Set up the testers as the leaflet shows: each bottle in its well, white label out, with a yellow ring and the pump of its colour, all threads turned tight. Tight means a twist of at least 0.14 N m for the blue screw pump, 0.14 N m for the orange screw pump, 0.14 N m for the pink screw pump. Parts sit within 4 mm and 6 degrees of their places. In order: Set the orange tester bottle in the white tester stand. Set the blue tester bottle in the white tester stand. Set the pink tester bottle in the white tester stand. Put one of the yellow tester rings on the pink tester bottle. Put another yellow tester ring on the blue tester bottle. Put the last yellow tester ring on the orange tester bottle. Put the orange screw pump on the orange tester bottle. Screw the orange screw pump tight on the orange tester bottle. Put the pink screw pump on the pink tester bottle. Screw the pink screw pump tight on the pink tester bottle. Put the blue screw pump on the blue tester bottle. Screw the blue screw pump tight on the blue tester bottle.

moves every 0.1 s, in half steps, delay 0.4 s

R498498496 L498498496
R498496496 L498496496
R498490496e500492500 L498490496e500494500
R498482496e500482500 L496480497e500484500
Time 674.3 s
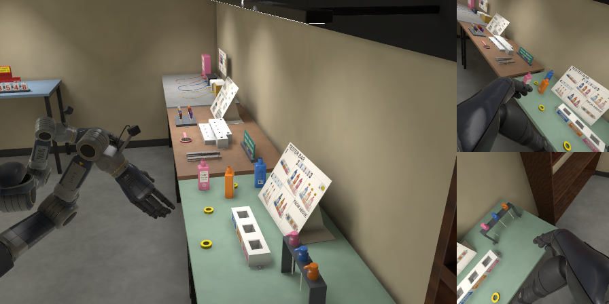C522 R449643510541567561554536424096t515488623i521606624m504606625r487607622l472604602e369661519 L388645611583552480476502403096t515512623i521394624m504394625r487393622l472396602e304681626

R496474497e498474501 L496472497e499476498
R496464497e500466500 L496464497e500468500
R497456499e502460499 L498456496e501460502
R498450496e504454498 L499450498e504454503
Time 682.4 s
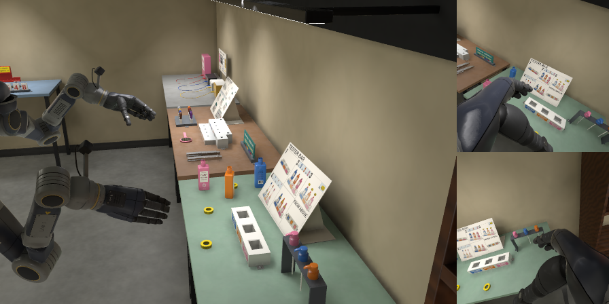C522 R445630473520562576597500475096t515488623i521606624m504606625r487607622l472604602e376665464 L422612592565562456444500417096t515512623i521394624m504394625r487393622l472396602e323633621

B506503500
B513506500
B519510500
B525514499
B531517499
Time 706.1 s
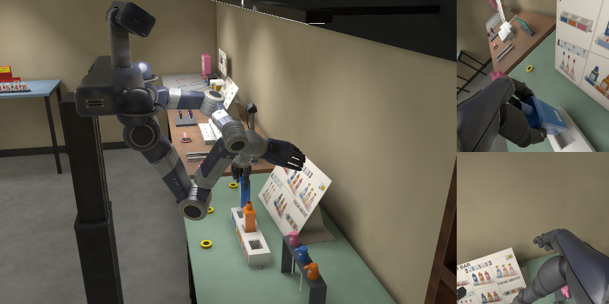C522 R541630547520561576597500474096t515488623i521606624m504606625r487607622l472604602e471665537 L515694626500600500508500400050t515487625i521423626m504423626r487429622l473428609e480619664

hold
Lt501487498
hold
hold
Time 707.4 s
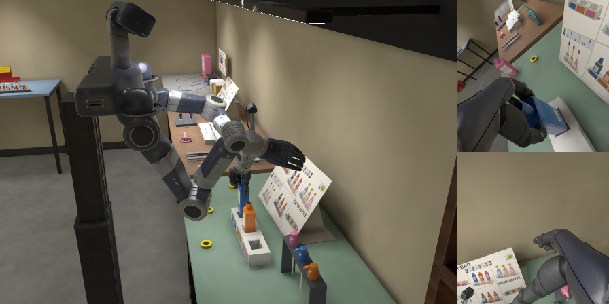C522 R541630547520561576597500474096t515488623i521606624m504606625r487607622l472604602e471665537 L514698622500600500517500401049t515487624i521423626m504423626r487429622l473428609e482623658

L496524502
L498532501
L497540499
L497534499e500512487
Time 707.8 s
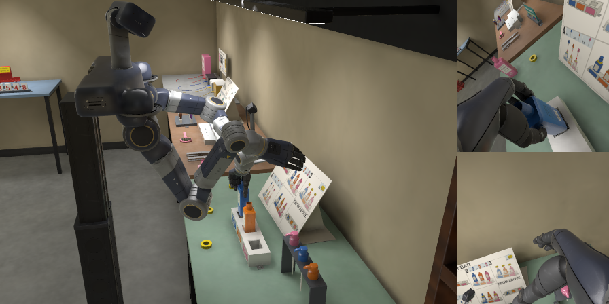C522 R541630547520561576597500474096t515488623i521606624m504606625r487607622l472604602e471665537 L513701622500600500517500401049t515487624i521423626m504423626r487429622l473428609e482625658

L498522501
L498510501
hold
hold
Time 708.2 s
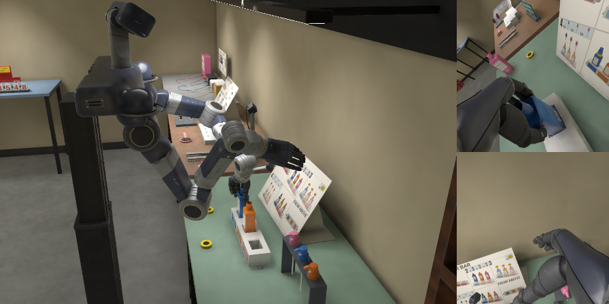C522 R541630547520561576597500474096t515488623i521606624m504606625r487607622l472604602e471665537 L513709623500600500517500401049t515487624i521422626m504423626r487429622l473428609e481629656

Lt500489499i500506499m500505499
L497496499t500496500i500502500m500502500
L497480499t500501500i500499500m500499500r500499500l500499500
L498458501t500502500i500498500m500498500r500497500l500497500
L498430501t500503500i500497500m500497500r500496500l500496500e508464516
L499414507t500504500i500496500m500496500r500495500l500495500
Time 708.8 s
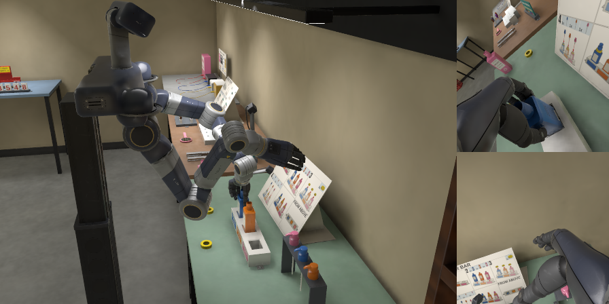C522 R541630547520561576597500474096t515488623i521606624m504606625r487607622l472604602e471665537 L513711623501600500517500401049t515487624i521422626m504422626r487429622l473428609e481630655

L507424539501502497500t500506500i500492500m500491500r500485500l500484500
L513444571500502496500m500493499l500486500
L508464591502500495500t500502500e471466566
L496478599501500493500e461468571
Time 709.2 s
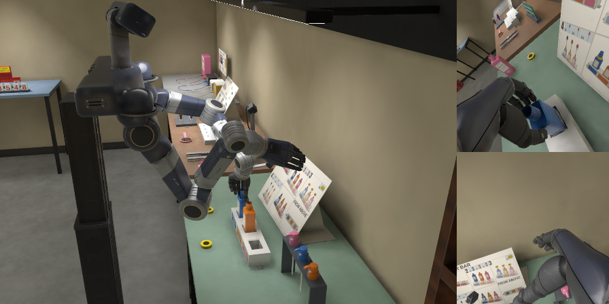C522 R541630547520561576597500474096t515488623i521606624m504606625r487607622l472604602e471665537 L513702623501600500517500401054t515489624i521420626m504420626r487427622l473425609e481625657

L479486601501500493500e449474575
L464490598501502493500e438476575
L458494595503502492500
L452496591503500492500
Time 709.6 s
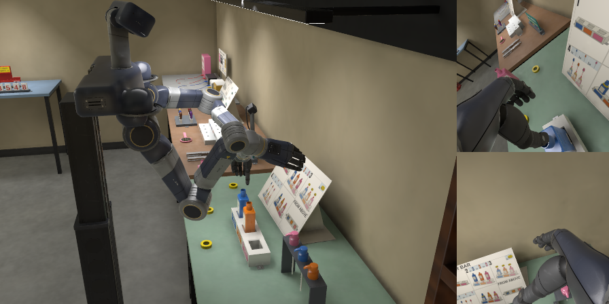C522 R541630547520561577597500474096t515488623i521606624m504606625r487607622l472604602e471665537 L516689636504600501516500401067t515495624i521412626m504412625r487413622l473410609e478617670

L444498588501500493500e416480561
L441500587501500493500e415474553
L437502583501500493500e409472547
L431506579501502493500e401478540
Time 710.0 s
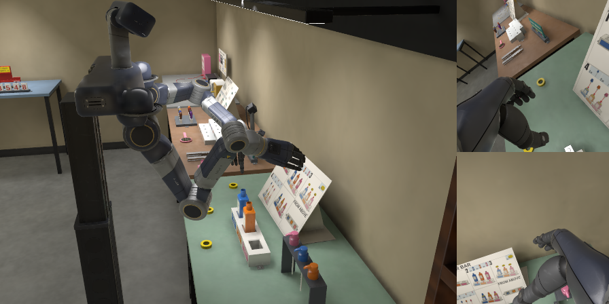C522 R541630547520561576597500474096t515488623i521606624m504606625r487607622l472604602e471665537 L510687658510600502515500401067t515494624i521412626m504412625r487412622l473410609e464612687

L426508572502502495500e383506533
L422510570502500495500e368532520
L418514565501500493500e369518508
L415516560502500490500e363512496
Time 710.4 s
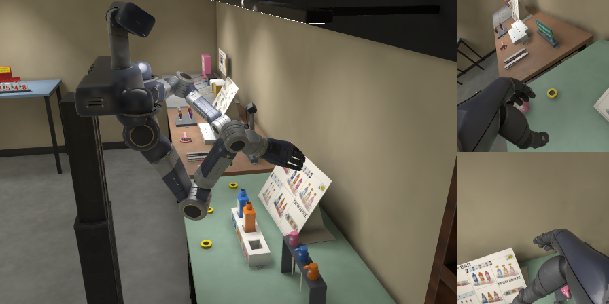C522 R541630547520561576597500474096t515488623i521606624m504606625r487607622l472604602e471665537 L498688677515599502515500401067t515494624i521412626m504412625r487412622l473410609e444606699

L416516552503500492500e378506484
L420518546502500495500e398488481
L437514534502500495500e428480483
L457508520
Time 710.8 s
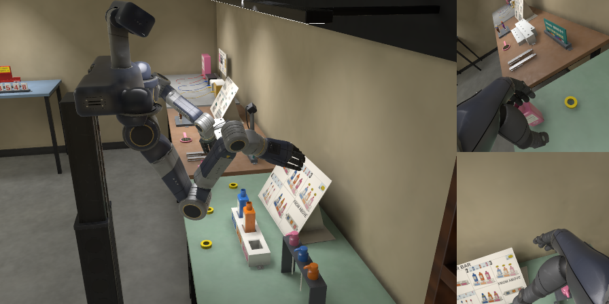C522 R541630547520561576597500474096t515488623i521606624m504606625r487607622l472604602e471665537 L481690693520598502513500401067t515494624i521412626m504412625r487412622l473410609e416609704

L477504508
L492500502500500500500
hold
hold
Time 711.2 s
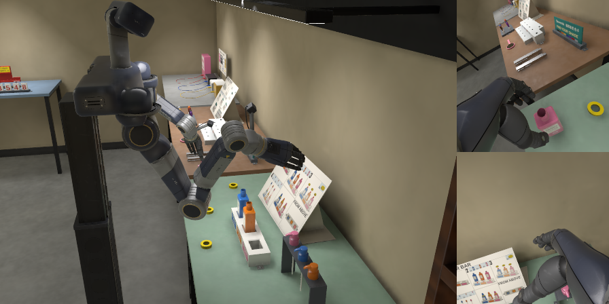C522 R540630547520561576597500474096t515488623i521606624m504606625r487607622l472604602e471665537 L465694704525597504513500401067t515494624i521412626m504412625r487412622l473410609e393607701

hold
hold
L498498496
hold
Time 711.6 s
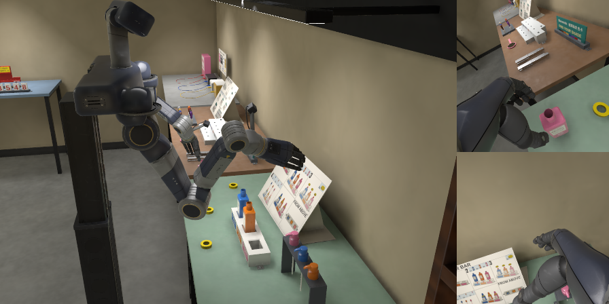C522 R541630547520561576597500474096t515488623i521606624m504606625r487607622l472604602e471665537 L462695705526597504513500401067t515494624i521412626m504412625r487412622l473410609e390606700

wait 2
L504512498t500495500i500504500m500505500r500505500l500505500
L508528498
L513544499i500504500
L515554499t500491500i500504500m500502500e529544502
L515556499t500499500i500501500e529542502
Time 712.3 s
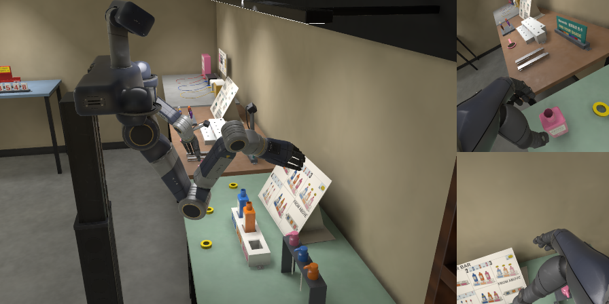C522 R541630547520561576597500474096t515488623i521606624m504606625r487607622l472604602e471665537 L462695705526597504513500401067t515494624i521412626m504412625r487412622l473410609e390606700

L513552499e523540498
L508540498e519530498
L504526498e512522497
L501514497e506512499
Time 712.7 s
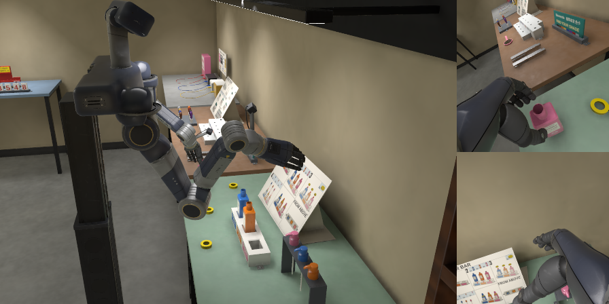C522 R541630547520561576597500474096t515488623i521606624m504606625r487607622l472604602e471665537 L466706705526597503513500401054t515486625i521418626m504417625r487417622l473415609e394614700

Le504504500
L499498498
hold
hold
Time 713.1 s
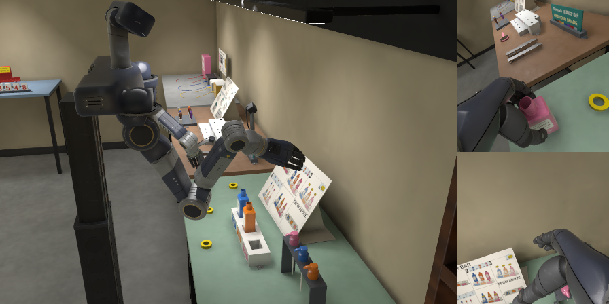C522 R541630547520561576597500474096t515488623i521606624m504606625r487607622l472604602e471665537 L468714706526597503513500401056t515489624i521417626m504417625r487417622l473415609e398621699

Ri499500500m500493500r500499500
Ri497500500m500467494r500480501l501492504
Ri495500500m501445473r501448487l503463506
Ri495500500m502449457r502437457l507439486
Rm502472461r502458447l506447460
Rr502486461l505473456
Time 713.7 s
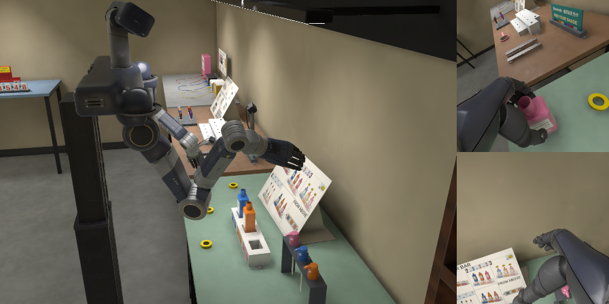C522 R541630547520561576597500474096t515488623i521606624m504605625r487606622l472604602e471665537 L468714706526597504513500401056t515489624i521417626m504417625r487417622l473415609e398621699

Rm500497492r501499487l501496474
Rm500500494r500500498l500500491
Rr500500498
Rr500501497l500500498 Lt500499500i500501500m500501500r500501500l500501500
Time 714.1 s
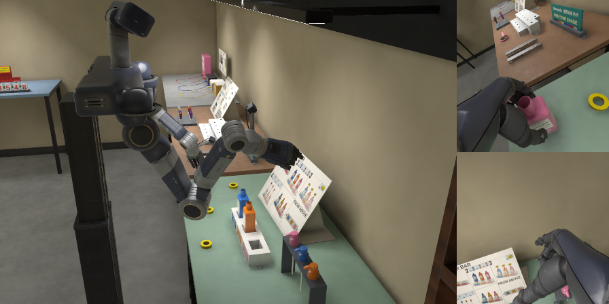C522 R541630547520561576597500474072t515488623i515605624m506545585r489540583l478543589e471665537 L468714706526597504513500401056t515489624i521417626m504417625r487417622l473415609e398621699

Rr500500498l500500498 Lt500491500i500509500m500509500r500509500l500510500
Rr500500499 Lt500488500i500512500m500512500r500512500l500513500
Rr500500499l500500498 Lt500489500i500511500m500511500r500511500l500506500
Lt500489498i500506499m500503499l500504500
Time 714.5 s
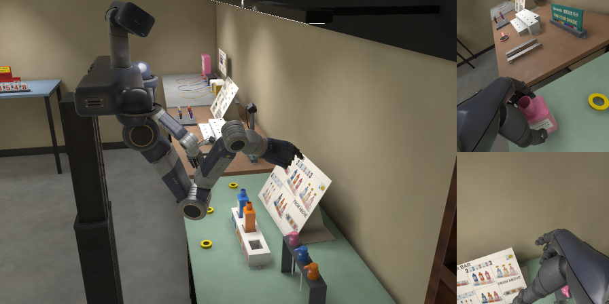C522 R541630547520561576597500474072t515488623i515605624m506544575r490540569l479538563e471665537 L468714706526597504513500401056t515489624i521417626m504417625r487417622l473415609e398621699

Rl500501499 Lt502474493i500512497m500505498
Lt504459484i499519494m500509497r501507498
L499484498t503462485i499520494m500510497
L499464498t503462484i499523493m500513496l500504500
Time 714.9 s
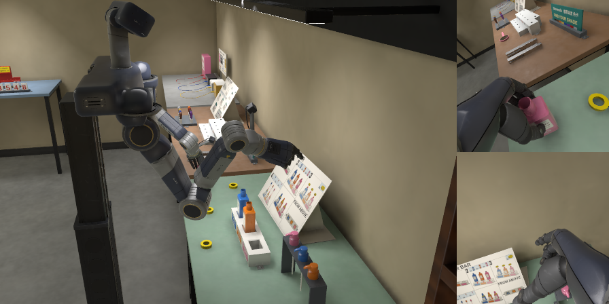C522 R541630547520561576597500474072t515488623i515605624m506544574r490540567l479538561e471665537 L468714706526597504513500401037t515480625i521427626m504427625r487427622l473426609e398621699

L500438496500504500500t502466487i500522494r500506498
L501412488500510500500t501469489i500519495m501511497r500505499e486438509
L504398480500516500500t499474492i500516496m501509498r500504499e486422509
L509396472500522500500t498479494i500513497m501507499r501503499e491418504
